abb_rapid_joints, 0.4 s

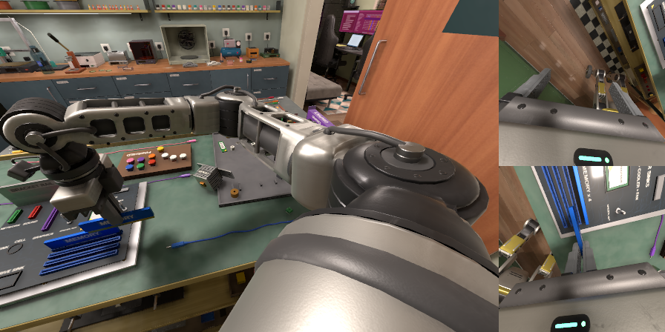R joints 82 29 -78 97 -96 100 15, 446 -95 112, 0 -1 -100, 79 -61 0, 6. L joints 135 68 -106 94 -71 115 -151, 380 384 317, 0 0 -100, 0 -100 0, 110. Torso joints 415. Base. Head -55 40. Camera 89 -70 438, 44 -63 -64, -82 -57 0
T_ROB_R: MoveAbsJ [82.4,28.6,-77.8,97.1,-95.6,99.9,15.1], vmax, fine, tool0;
T_ROB_R: g_MoveTo 5.7;
T_ROB_L: MoveAbsJ [135.4,67.9,-105.6,94.4,-70.6,115.2,-151.4], vmax, fine, tool0;
T_ROB_L: g_MoveTo 110.0;
Set_torso [414.6];
Set_base [0.0,0.0,0.0];
Set_head [-54.9,39.9];

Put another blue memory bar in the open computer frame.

T_ROB_R: MoveAbsJ [82.4,13.2,-80.9,79.0,-99.0,95.9,11.7], vmax, fine, tool0;
T_ROB_R: g_MoveTo 0.0;
T_ROB_L: MoveAbsJ [135.5,67.9,-105.5,94.3,-70.5,115.3,-151.4], vmax, fine, tool0;
